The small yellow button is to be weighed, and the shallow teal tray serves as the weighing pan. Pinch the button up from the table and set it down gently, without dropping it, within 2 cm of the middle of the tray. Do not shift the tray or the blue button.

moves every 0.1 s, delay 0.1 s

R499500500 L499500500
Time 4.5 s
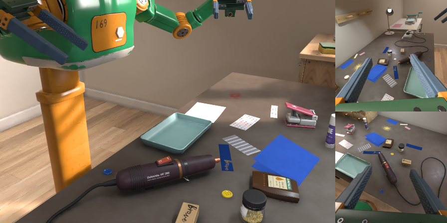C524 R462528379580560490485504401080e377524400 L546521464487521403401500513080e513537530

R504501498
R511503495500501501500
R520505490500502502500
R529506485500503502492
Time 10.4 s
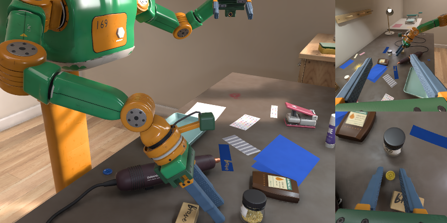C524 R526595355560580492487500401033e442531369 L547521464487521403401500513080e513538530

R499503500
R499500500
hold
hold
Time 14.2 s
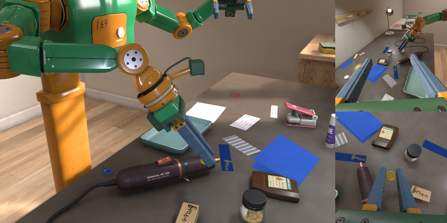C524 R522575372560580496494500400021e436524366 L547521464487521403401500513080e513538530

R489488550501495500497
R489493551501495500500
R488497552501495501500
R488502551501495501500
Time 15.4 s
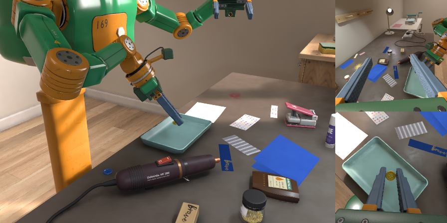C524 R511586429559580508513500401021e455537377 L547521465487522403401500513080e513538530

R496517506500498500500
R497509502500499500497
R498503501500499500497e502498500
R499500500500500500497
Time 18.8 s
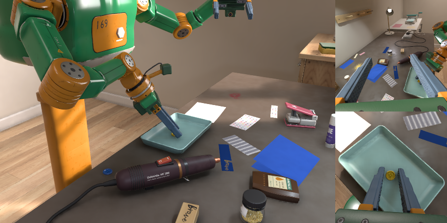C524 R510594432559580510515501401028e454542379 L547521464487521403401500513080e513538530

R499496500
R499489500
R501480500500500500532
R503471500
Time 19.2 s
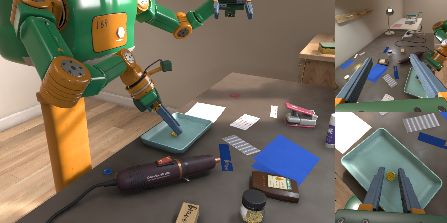C524 R510591432559580510515501401028e455541379 L547521464487521403401500513080e513538530

R507464501500500500540
R511459502500500500540
R513460502500500500540
R513464502500500499540e515476504
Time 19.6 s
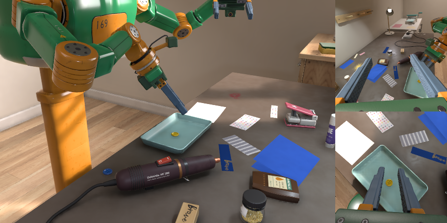C524 R514575432559580510515501401038e460534379 L547521464487521403401500513080e513538530

R509475502500500499532
R504488501
hold
hold
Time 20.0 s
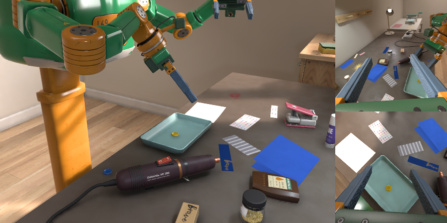C524 R517567433559580509515501401080e465526380 L547521464487521403401500513080e513538530

hold
hold
hold
hold
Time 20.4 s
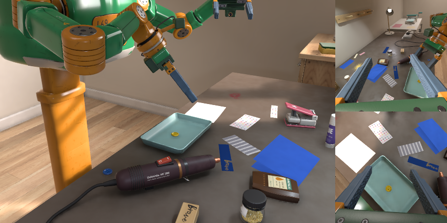C524 R517567433559580509515501401080e465527380 L547521464487521403401500513080e513538530

hold
hold
hold
hold
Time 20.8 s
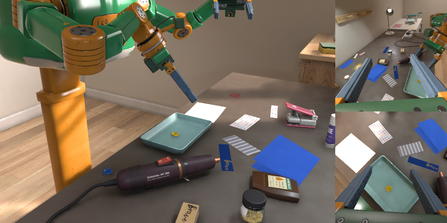C524 R517567433559580509515501401080e465527380 L547521464487521403401500513080e513538530

done
